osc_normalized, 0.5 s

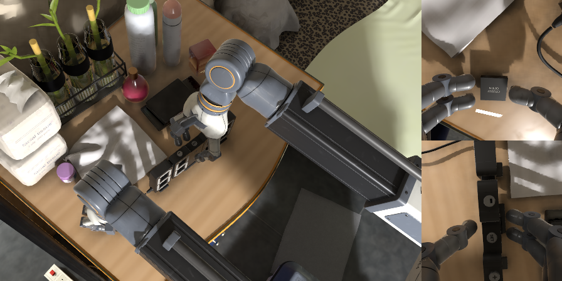R 664 -38 1076, 6 26 -96, 98 -19 1, 34, tips 0 -26 145, 12 25 146, -12 25 146. L 683 161 1003, 0 0 -100, -82 -57 0, 34, tips 0 26 129, 12 -25 131, -12 -25 131. Camera 481 248 1871, 19 -37 -91, -78 -61 9

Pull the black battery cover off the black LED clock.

[-0.016, 0.002, 0.254, 0.000, 0.000, 0.000, 0.46, 0.000, 0.000, 0.000, 0.000, 0.000, 0.000, 0.000, 0.000, 0.000, -0.025, 0.004, 0.241, 0.000, 0.000, 0.000, 0.46, 0.000, 0.000, 0.000, 0.000, 0.000, 0.000, 0.000, 0.000, 0.000]
